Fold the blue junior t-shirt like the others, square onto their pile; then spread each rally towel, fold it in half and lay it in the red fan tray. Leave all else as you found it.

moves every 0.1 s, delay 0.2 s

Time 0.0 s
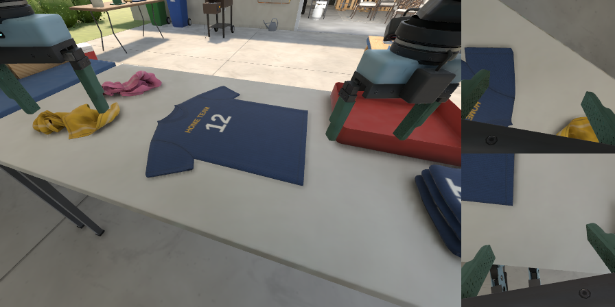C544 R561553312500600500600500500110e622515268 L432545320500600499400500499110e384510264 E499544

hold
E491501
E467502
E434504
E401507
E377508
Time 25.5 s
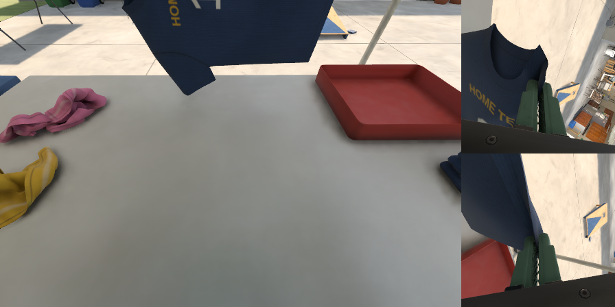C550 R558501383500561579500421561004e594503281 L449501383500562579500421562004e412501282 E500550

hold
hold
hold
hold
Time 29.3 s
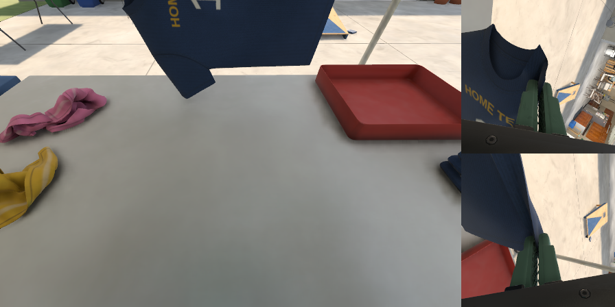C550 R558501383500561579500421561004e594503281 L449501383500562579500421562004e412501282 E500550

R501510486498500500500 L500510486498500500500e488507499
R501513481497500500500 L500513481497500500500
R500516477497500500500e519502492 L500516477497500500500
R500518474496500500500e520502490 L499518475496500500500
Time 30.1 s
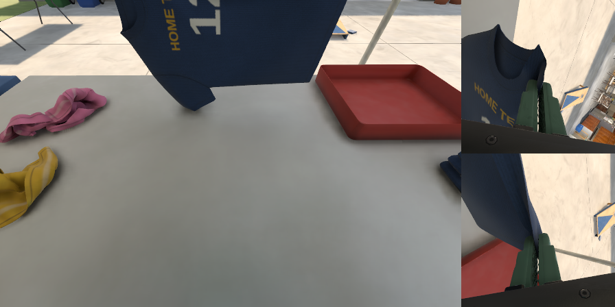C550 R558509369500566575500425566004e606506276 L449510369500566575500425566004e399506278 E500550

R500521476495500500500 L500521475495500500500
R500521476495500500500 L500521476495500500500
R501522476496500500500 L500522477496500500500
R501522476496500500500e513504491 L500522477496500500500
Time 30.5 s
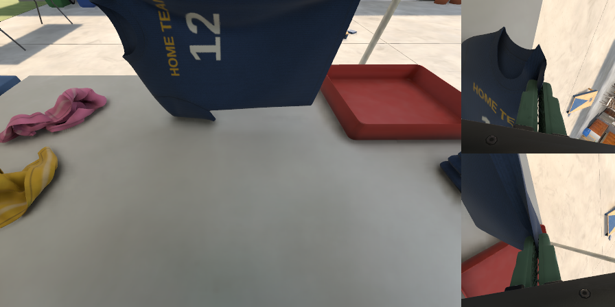C550 R558519357500571571500429571004e613510273 L450520357500571571500429571004e393509275 E500550

R500522476496500500500 L499523476495500500500
R500523477495500500500 L499523476495500500500e490504493
R500524478495500500500 L500524478496500500500
R501523479496500500500 L500523479496500500500
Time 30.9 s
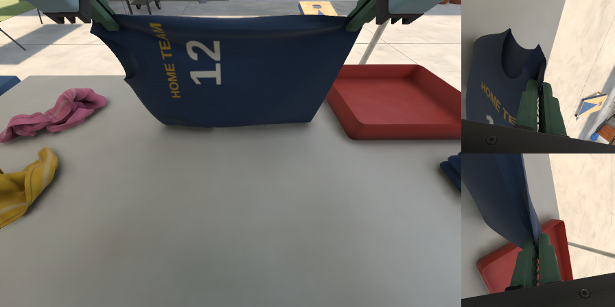C550 R558529347500575567500433575004e619512269 L449529347500575566500434575004e387513273 E500550

R501522480496500500500 L500522480495500500500
R501519483496500500500 L500519483496500500500
R500515486497500500500 L500516486497500500500
R500511490 L500511491498500500500
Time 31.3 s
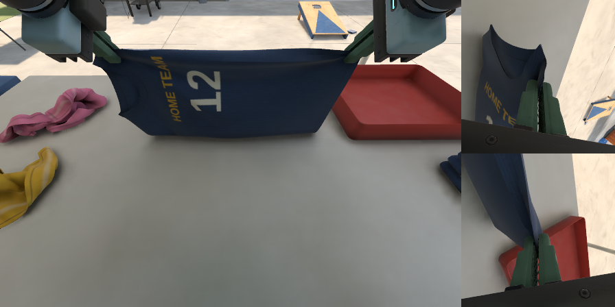C550 R558539338499579562500438579004e623516267 L449539337500579562500438579004e383515270 E500550

R500508494499500499500 L500507494
hold
R500501499499500500500
L500500500499500500500
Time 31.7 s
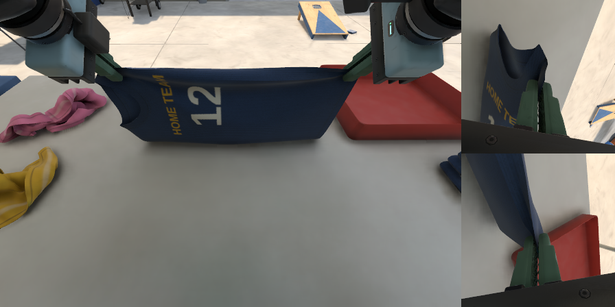C550 R558544333500580560500440580004e625518266 L449544333500580559500441580004e381517269 E500550

R500500500
hold
hold
hold
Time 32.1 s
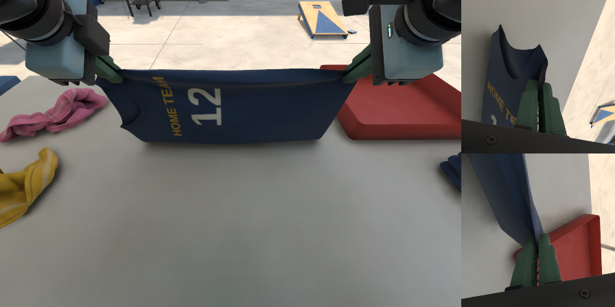C550 R558545333500581559500441581004e625518266 L449545333500581559500441581004e381518269 E500550

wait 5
R500501498499500500500 L500501498
R500504496 L500504496499500500500
R500508492498500500500 L500508493498500500500
R500511489496500500500 L500511489496500500500
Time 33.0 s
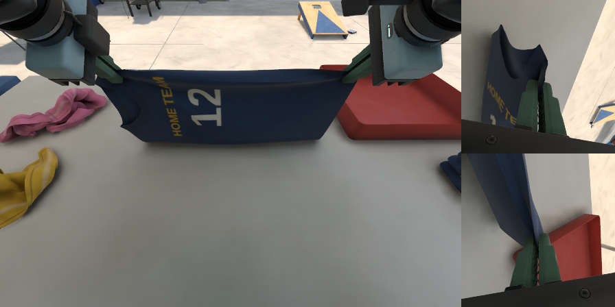C550 R558545333500581559500441581004e625518266 L449545333500581559500441581004e381518269 E500550

R501514486495500500500 L499514485495500500500e496501496
R501517482495500500500e505502495 L499517482495500500500
R501520479494500500500e505503495 L500520479494500500500
R500521478493500500500e504503496 L500521478493500500500
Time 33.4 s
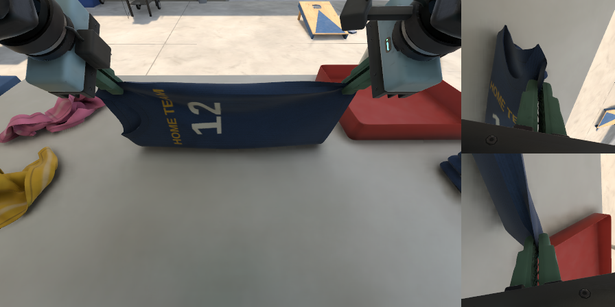C550 R558549328499584555500445584004e626519265 L449549328500584555500445584004e380519268 E500550

R500522478493500499500e505506497 L500522478493500500500
R500521478493500499500e505505497 L500521478493500500500
R500521478493500500500e505507497 L500521478493500500500
R501520478494500500500e505506496 L500521478494500500500
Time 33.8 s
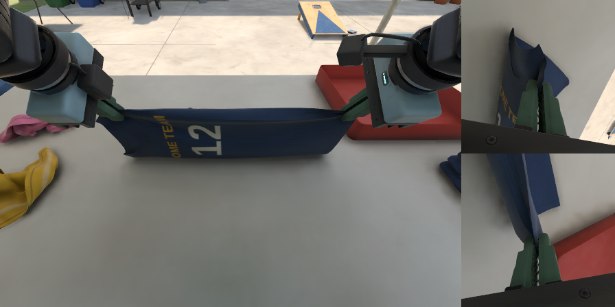C550 R558558319500588547500453588004e628521263 L449558319500588547500453588004e378521267 E500550

R501521478493500500500 L500522478493500500500
R500521478492500500500 L500521478492500500500
R500522478491500500500 L499521477491500501500
R500521477491500500500 L499521477491500500500
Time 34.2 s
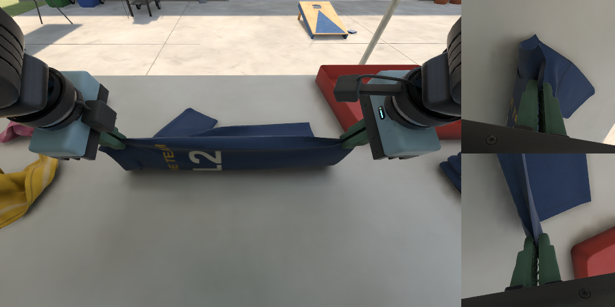C550 R558567309500592539500461592004e630524262 L449567309500592539500461592004e376524266 E500550

R500521477490500500500 L500521477490500500500
R500521477490500500500 L500521477490500500500
R501520477490500500500 L500521477490500500500
R501519477490500500500 L500520477490500500500
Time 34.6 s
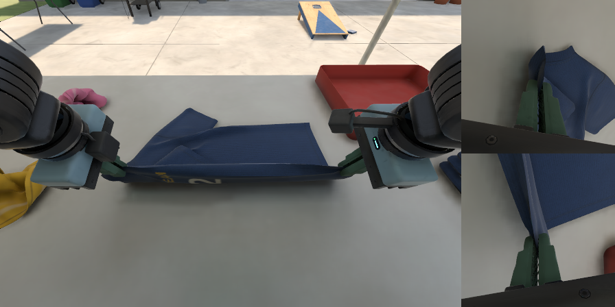C550 R558576299500596526500474596004e631527261 L449576299500596526500474596004e375527265 E500550

R500518477490500499500 L500518477490500500500e499504500
R500517478490500499500e501503501 L500516478490500500500
R500513481491500500500 L500513481491500500500
R500510485493500500500 L500510485493500500500
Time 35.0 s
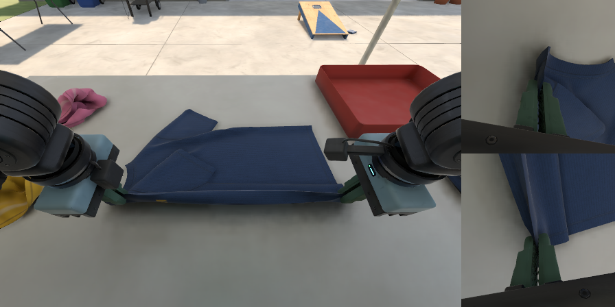C550 R558585289500599512500488599004e632531261 L449585289500599512500488599004e374530265 E500550

R500507489495500500500 L500507489495500500500
R500504493496500500500 L500504493496500500500
R501502497 L500502497
R501501499
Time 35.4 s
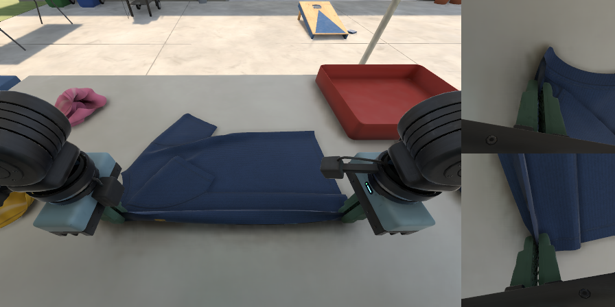C550 R558589283500600502500498600004e632532261 L449589283500600502500498600004e374532265 E500550

hold
hold
R500500499499500500510 L500500499499500500510
R500500498498500500517 L500500497498500500517
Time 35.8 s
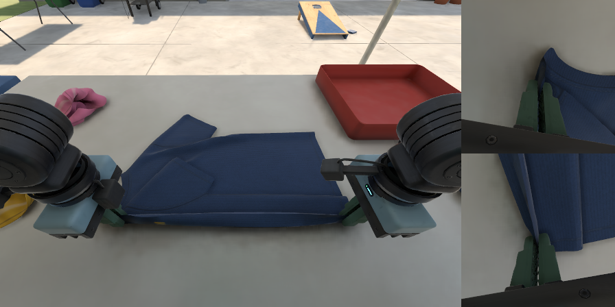C550 R558590282500600500500500600004e632532261 L449590281500600500500500600004e374533265 E500550

R500500496497500500500 L500500495497500500500
R500499494495500500514 L500499494495500500513
R500498490493500500500 L500498491493500500500
R500497488492500500504 L500497488492500500505
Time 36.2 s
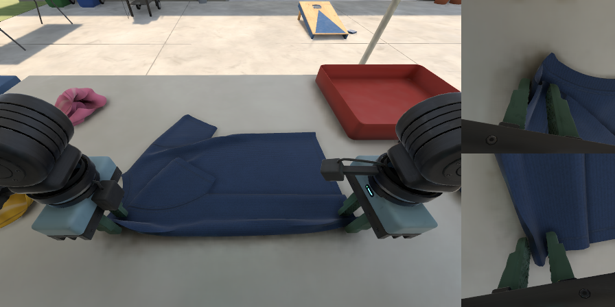C550 R558589280500600496500504600028e632532261 L449590280500600496500504600028e374533265 E500550

R500495486491500500500 L500495486491500500500
R500493486490500500503 L500493486490500500500
R500490491493500500500 L500490491493500500500
R500488497496500500500 L500488497496500500504
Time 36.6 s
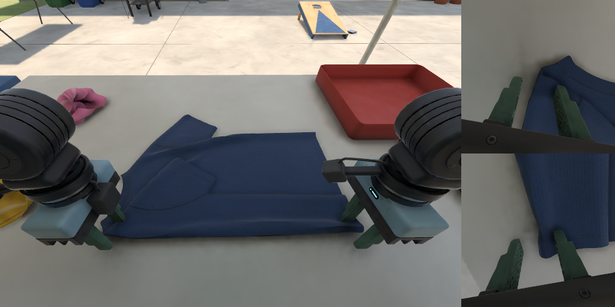C550 R558588275499599484500516599041e632532261 L449588275500599484500516599039e374533266 E500550

R500486501 L500485501
R500483505500500500503 L500483505500500500500
R500481508502500499500e497488501 L500481508501500500500e503488500
R500482509e497487501 L500482509502500500500
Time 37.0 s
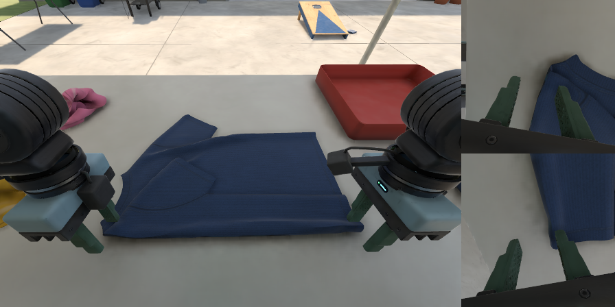C550 R558583274499598479500521598041e632531262 L449583273500598479500521598043e375531266 E500550

R500484509502500500500 L500484509502500500500
R500486510502500500500 L500486510502500500503
R500488512503500500500 L500487512503500500500
R500489514504500500500 L500489514504500500500
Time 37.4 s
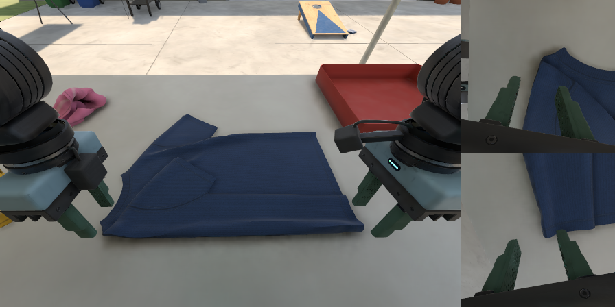C550 R558574278500598482500518598044e631526262 L449574278500598481500519598043e376527266 E500550

R500490515504500500500 L500491515504500500500
R500491517504500500500 L500491516504500500500
R500492517504500500500 L500492517504500500500
R500493517504500500500 L500493517504500500500
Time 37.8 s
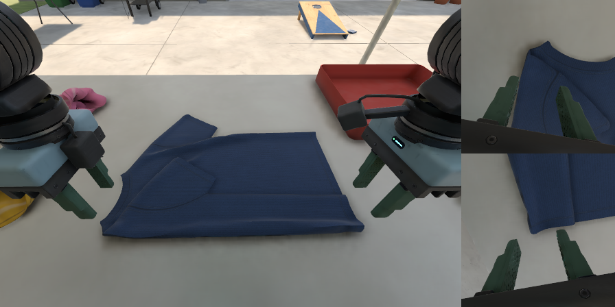C550 R558570284500599487500513599044e629524263 L449570284500599487500513599046e377525267 E500550

R499495515503500500500 L500495515503500500500e502494501
R499497512502500500500 L500497512503500500500
R500498508502500500500 L500498509
R501499505 L500499506
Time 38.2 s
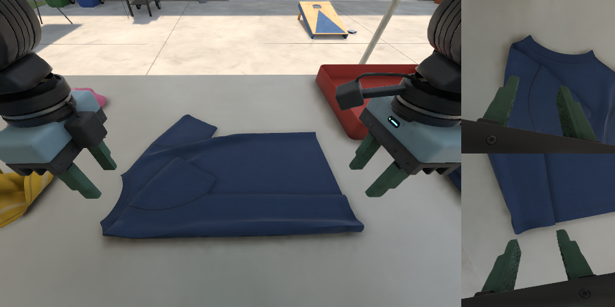C550 R558567291500600492500508600044e628523264 L449567291500600491500509600046e378523268 E500550

R500499503
hold
hold
hold
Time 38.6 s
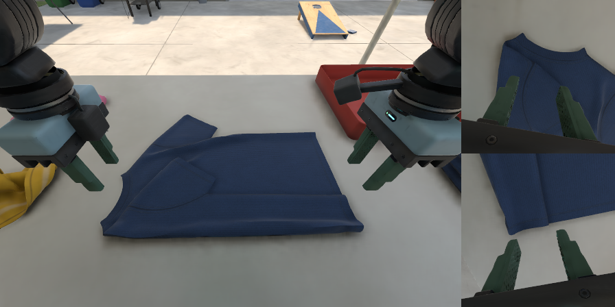C550 R558567293500600493500507600044e627523265 L449567293500600493500507600046e379523268 E500550

hold
R500501503 L502500504501500500500
R500501507 L504500509
R500501512501500500500 L507501517
R500501516 L509501524501500500500
R499502522501500500500 L511501531
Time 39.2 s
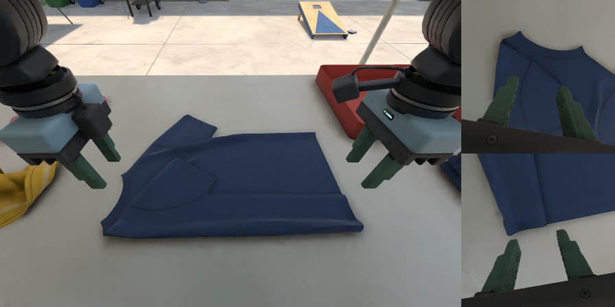C550 R558567294500600493500507600044e627523266 L450567295500600494500506600046e380523269 E500550

R499503525502500500500e493498507 L513501535502500500500
R499504526 L514503537
R499504526502500500500 L514503537502500500497e523497517
R500506526502500500500 L513504537503500500500
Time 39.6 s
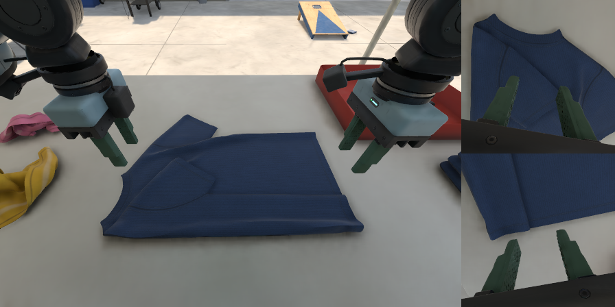C550 R558568303500600495500505600044e624523268 L455567307500600495500505600046e386523276 E500550

R500507525502500500500 L512504536
R499508524502500500500 L511505535502500500500
R499508523502500500497 L511505535502500500500
R500509522502500500500 L510506533502500500500
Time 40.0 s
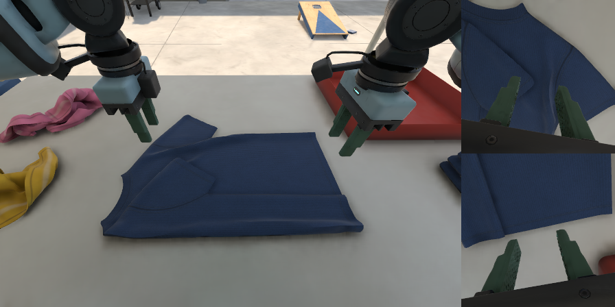C550 R558571314500600497500503600044e621525272 L460569323500600497500503600043e396523283 E500550

R500510522502500501500 L510507532503500500500e522501511
R499512521 L509511531e522503510
R500515520 L509515531501500500497e523508510
R500519519 L508522529e524513511
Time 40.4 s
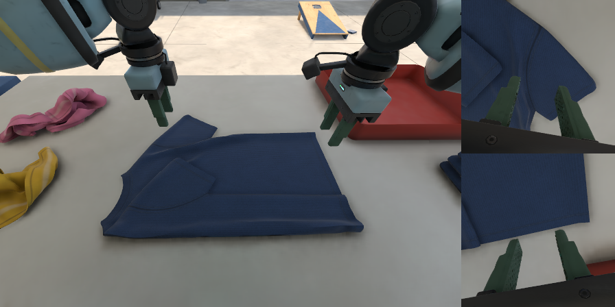C550 R557575324500600500500500600041e617527276 L465572337500600499500501600043e406525288 E500550

R500520518e492505507 L507525527e523511509
R500520514 L506525523e520512507
R500515512 L504520519
R500513507 L503516512
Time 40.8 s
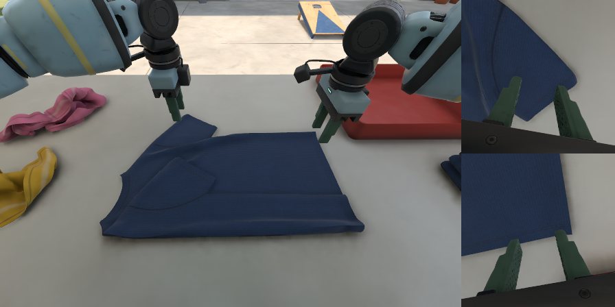C550 R558582332500600499500501600041e614530279 L468581349500600499500501600040e417529293 E500550

R500507505 L502509508
R500503502 L501504504
hold
hold
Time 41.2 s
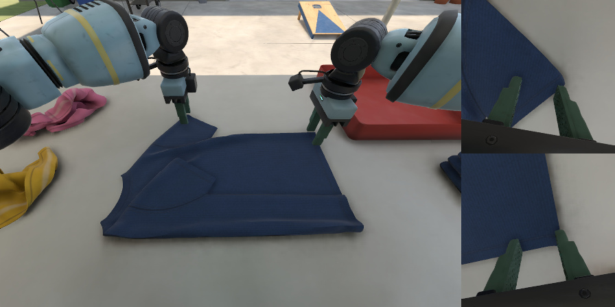C550 R558588336500600500500500600041e612532281 L470588355500600499500501600040e423533295 E500550

R500501500 L500500499
R500503499 L499503498
R499506497 L498506497
R499508496 L497508497
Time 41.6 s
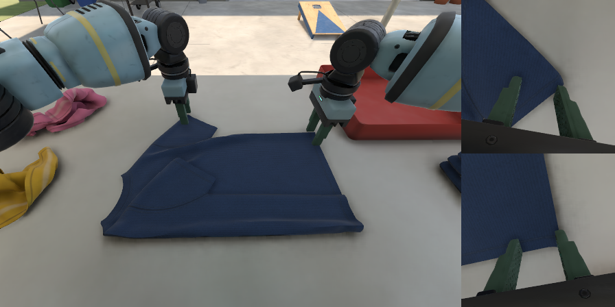C550 R558588336500600500500500600041e612532281 L470588355500600500500500600040e423533295 E500550

R499508497 L496508497
R499508498 L498508498
R499507499 L500507499
R500506500500500500497 L500505500
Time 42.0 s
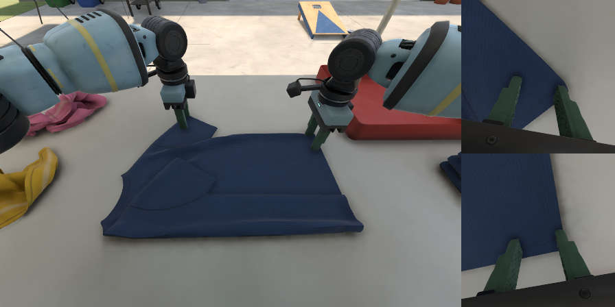C550 R557591334500600500500500600041e613534281 L468592354500600500500500600040e420535295 E500550

R500505500500500500496 L500504500
hold
R500504500500500500503
hold
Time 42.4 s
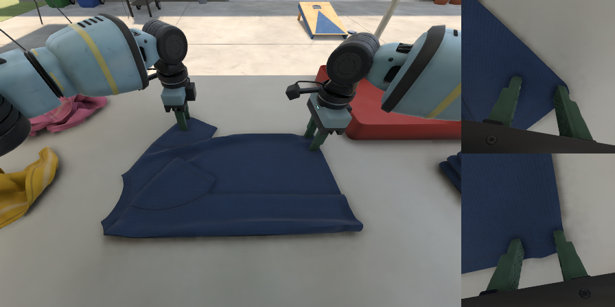C550 R557592335499600501500499600037e613535281 L468593354500600500500500600040e420536295 E500550

hold
hold
R501503501
hold
R500503500
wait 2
R500503500500500499495 L500504500500500500496
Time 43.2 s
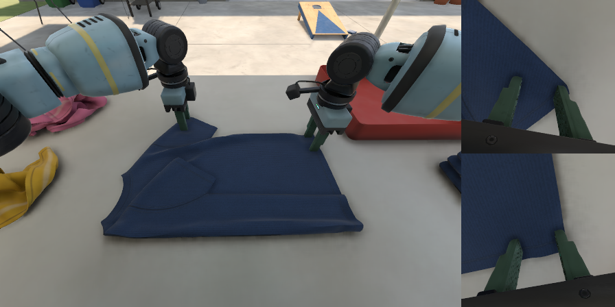C550 R557592335499600501500499600040e613535281 L468593354500600500500500600040e420536295 E500550

hold
R500504499500500500497 L500504499500500500496
L500504499
R501503499499500500497 L500504499500500500497
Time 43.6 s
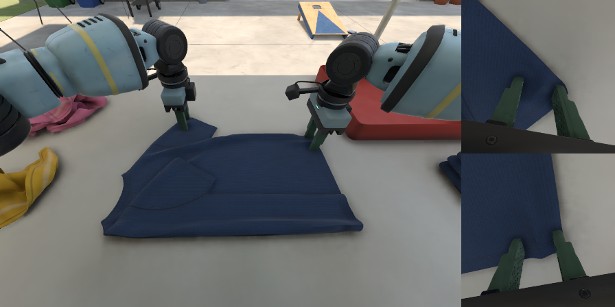C550 R557592334500600501500499600032e613535281 L469593354500600500500500600033e420536295 E500550

R501503498 L500504499
R500504498500500500496 L500504499500500500496
L499504498
R500504499500500500497 L499503498500500500497
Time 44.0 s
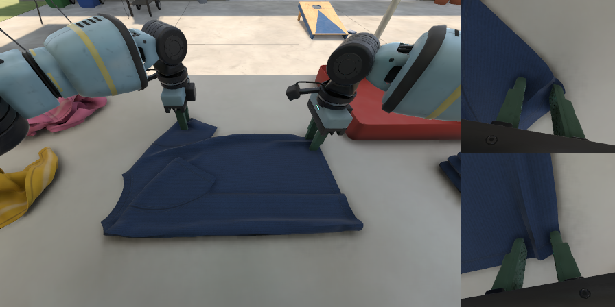C550 R557592334500600500500500600026e613535281 L469593354500600500500500600026e419536295 E500550

R501503498
R501503498499500500497 L500504499500500500497
R500504498
R500504498500500500496 L500504499499500500496
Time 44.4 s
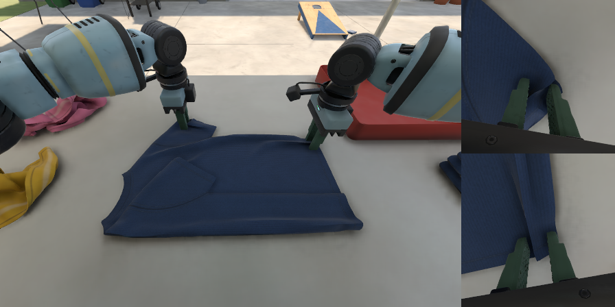C550 R557592333500600501500499600020e614535280 L468593353500600501500499600020e418536294 E500550

L500504498
R501503498499500500496 L500504498500500501497
hold
R501504498499500500497 L500503499500500500497
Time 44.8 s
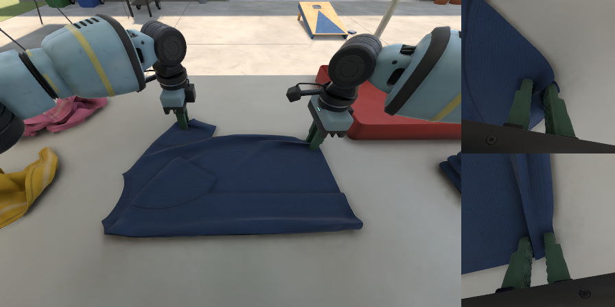C550 R557592333500600501500499600013e614535280 L469593352500600500500500600013e418536294 E500550

L500504498
R500504498500500500497 L500504498499501500497
R500503498 L499504498
R501504498499500500497 L499504498500500500497
